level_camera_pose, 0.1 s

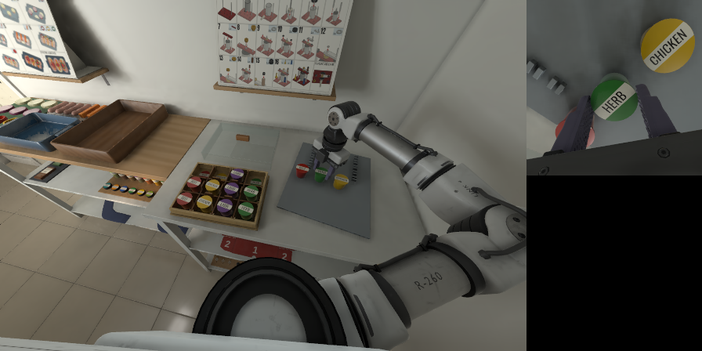R 216 475 431, 0 100 0, 56 0 -83, 48. Base. Camera 535, 0 76 65, 100 0 0
R554619358500600500556500417048 B500500500

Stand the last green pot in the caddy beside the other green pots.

R552610357500600501556500417046
